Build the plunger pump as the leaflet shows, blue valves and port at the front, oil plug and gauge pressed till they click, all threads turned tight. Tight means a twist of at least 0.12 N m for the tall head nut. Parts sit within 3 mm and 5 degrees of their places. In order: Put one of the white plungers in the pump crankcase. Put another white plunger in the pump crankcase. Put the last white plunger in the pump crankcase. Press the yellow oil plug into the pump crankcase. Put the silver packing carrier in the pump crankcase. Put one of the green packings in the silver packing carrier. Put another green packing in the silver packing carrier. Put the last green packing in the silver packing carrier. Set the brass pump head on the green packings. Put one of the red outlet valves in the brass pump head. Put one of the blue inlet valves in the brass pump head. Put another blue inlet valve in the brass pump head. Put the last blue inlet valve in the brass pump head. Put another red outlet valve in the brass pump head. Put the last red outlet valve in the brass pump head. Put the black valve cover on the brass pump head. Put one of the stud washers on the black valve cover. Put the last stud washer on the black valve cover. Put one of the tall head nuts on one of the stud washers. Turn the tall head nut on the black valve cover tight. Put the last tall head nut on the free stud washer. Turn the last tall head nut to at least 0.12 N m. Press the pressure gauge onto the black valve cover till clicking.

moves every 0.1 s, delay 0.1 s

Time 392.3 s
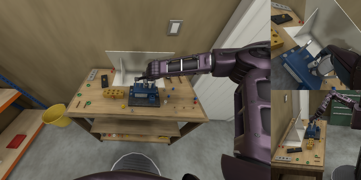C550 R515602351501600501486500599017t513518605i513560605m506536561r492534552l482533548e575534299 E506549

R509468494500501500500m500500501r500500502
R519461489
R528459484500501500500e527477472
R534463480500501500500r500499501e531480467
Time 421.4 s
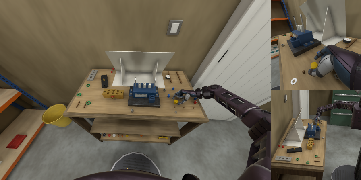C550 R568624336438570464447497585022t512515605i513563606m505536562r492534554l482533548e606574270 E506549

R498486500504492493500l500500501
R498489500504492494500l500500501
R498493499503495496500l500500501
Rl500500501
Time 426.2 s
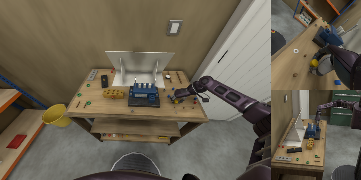C550 R568628335500600500401500516024t513521604i520557605m505558605r492534556l483533550e606571271 E506549

Rt500504500i500495500m500495500
Rt500499500i500497500m500500499
Rt501508498i500497499m500497498r500500499l500500499
Rt502516495i499494498m500494497r500500497l500500498
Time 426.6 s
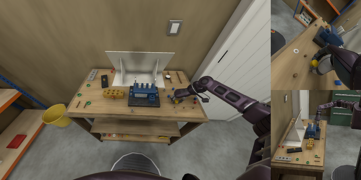C550 R568628335500600500401500516020t512522605i520554606m505555605r492534556l483533550e606571271 E506549

Rt502519494i499493498m500492498
Rt501514496i499494498m499494498r500500497l500500498
Ri499493498m499493498l500500498
Rr500500498
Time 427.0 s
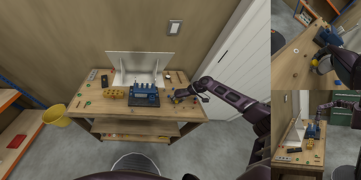C550 R568628335500600500401500516017t513525604i520554605m505555605r492534553l482533548e606571271 E506549

Rr500500498l501500498
R499494499
R498484499500499500500r500500498l500500498
R489476500
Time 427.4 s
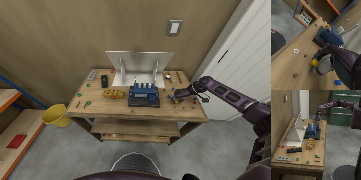C550 R568628335500600500401500516017t513525604i520554605m505555605r492533551l483533546e606570271 E506549

R474473500500498500500
R460472499500497500500t501514495m500492497r500501498l500501499
R453472499500496500500t501515495i499492497
R451472499500496500500l500501499e490489518
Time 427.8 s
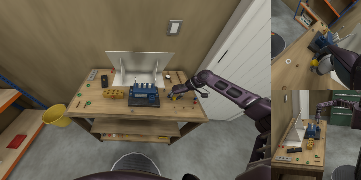C550 R559617335500600500401500513017t513525604i520554605m505555605r492534549l482533544e606567273 E506549

R450472499500497500500r499501499l500501499e487488521
R450472499500497500500e484488523
R452473499500497500500e483489522
R459481499500497500500e484492519
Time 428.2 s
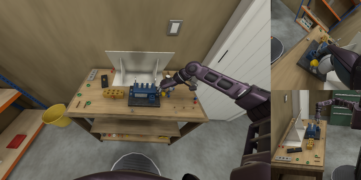C550 R539606334500600500400500508017t513525604i520553605m505555605r491535547l482535543e601562282 E506549

R471495499500497501500
R484505499
R493508499
R497507499
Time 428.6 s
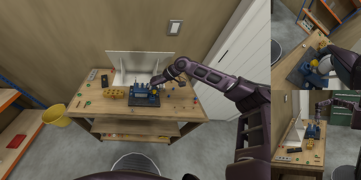C550 R527602334500600500400500504017t513525604i520553605m505555605r491535547l482535543e595561288 E506549

R499507499
R499506499
R499504500
R499502500
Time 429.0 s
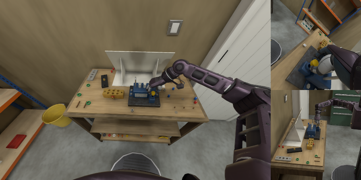C550 R527605334500600500400500504017t513525604i520553605m505555605r491535547l482535543e595562288 E506549

hold
hold
hold
R500503499
R501506499
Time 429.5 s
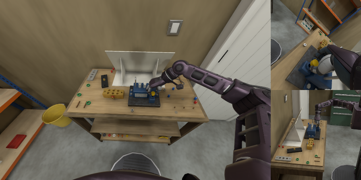C550 R527606334500600500400500504017t513525604i520553605m505555605r491535547l482535543e595563288 E506549

R501505499499500500500
R499502499
R498502499
R499504500
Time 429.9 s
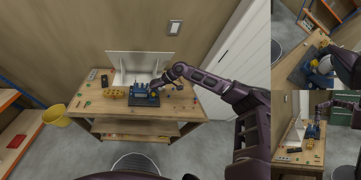C550 R527608334499600499400499504017t513525604i520553605m505555605r491535547l482535543e595564287 E506549

R499505500
R500505499
R500505499t501517494i498491497m500491496r500501500
Rt501519494i498490497m500490496
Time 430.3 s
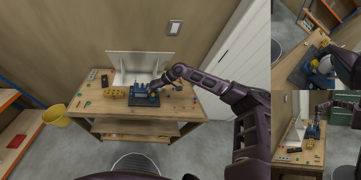C550 R527609334499600499400499504016t513525604i521553605m505555605r491535547l482535543e595565288 E506549

hold
Ri498490497
hold
hold
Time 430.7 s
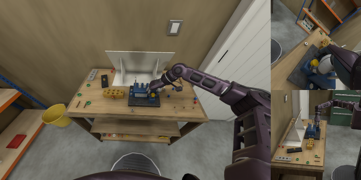C550 R527609334499600499400499504016t513525604i520553605m505555605r491536547l482535543e595565288 E506549

R500505500
R500507500
R500510500
R500512500
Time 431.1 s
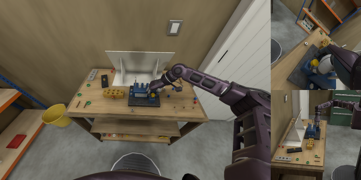C550 R527610335499600500400499504016t513525604i520553605m505554605r491536547l482535543e595565288 E506549

R500514500
R500513500
R500512500
hold
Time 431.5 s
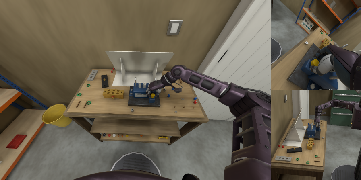C550 R527612335499600500400499504016t512525604i520553605m505554604r491536547l482535543e595566288 E506549

hold
R501507500
R501503500
R500500500
R500499500
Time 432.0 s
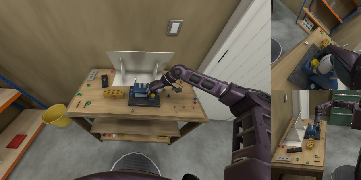C550 R527611334499600499400499504016t512525604i520553605m505554604r491536547l482535543e595566288 E506549

R500498500
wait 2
R500500500
R500501500t502514495i499492498m500492497
Rt500505499i500497499m500497499
Rt500499500i500501500m500501500
Rt500497500i499503500m500503500
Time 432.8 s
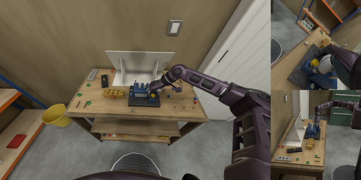C550 R527611334499600499400499504018t513524604i521554605m506556605r491536547l482535543e595566288 E506549

Rt500495500i499505500m500505500
R499500499t500493500i499507500m500506500r500500501l500499501
Ri500506500r500498505l500498505
Rt500497500i500503500m500501500r500499504l500499503
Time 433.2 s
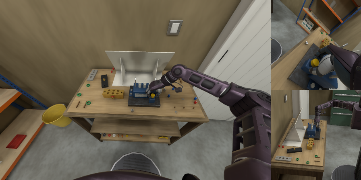C550 R527611334499600499400500504030t513519604i520561605m506562605r491535548l482534544e595566287 E506549

Ri501500500
Ri500499500r500500502l501500501
hold
R499498499t500494500i500506500m500506500
R499491499t500485500i500515500m500515500r500500502l500500501
R500484498500501500500l500500501e503489499
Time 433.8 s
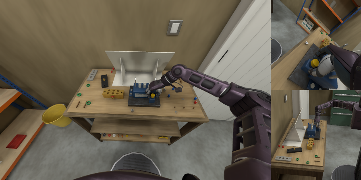C550 R527611334500600499400500504039t512514604i520565605m506565605r492534553l482533547e595565287 E506549

R508480493500504500500r500500502l500500501
R518480485500506499500l500500501
R529482477500508500500l500500501
R534486473500509500500l500500501
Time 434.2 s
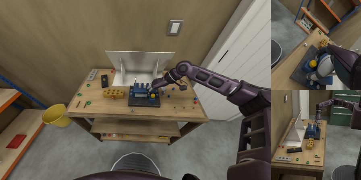C550 R531604331500600499400500509061t512502604i520576605m506576605r492534555l482533549e599561284 E506549

R535489473500509500500
R531490476500508500500
R524492481500506500500
R516494486499504499500
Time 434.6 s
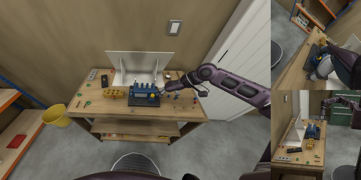C550 R545599321499600500402499521062t512502604i520577605m506577605r492534555l482533549e610559268 E506549

R507497493
R501499498
R499500500500500500500
hold
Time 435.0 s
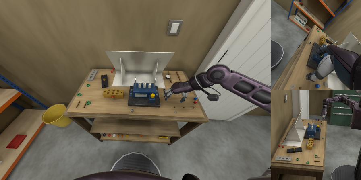C550 R549597318500600499403500525062t512502604i520577605m506577605r492534555l482533549e613558263 E506549

hold
B501502502
B504507508
B507514516
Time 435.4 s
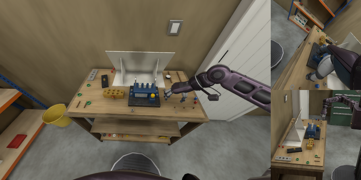C550 R549597318500600500403500525062t512502604i520577605m506577605r492534555l482533549e613558263 E506549

B511523525
B515531534
B518537542
B521543549
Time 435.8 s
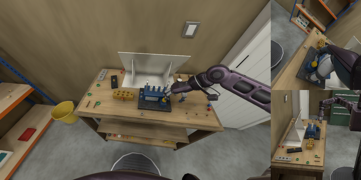C550 R549597318500600500403500525062t512502604i520577605m506577605r492534555l482533549e615558260 E506549

B523549554
B525555560
B527559565
B528561568
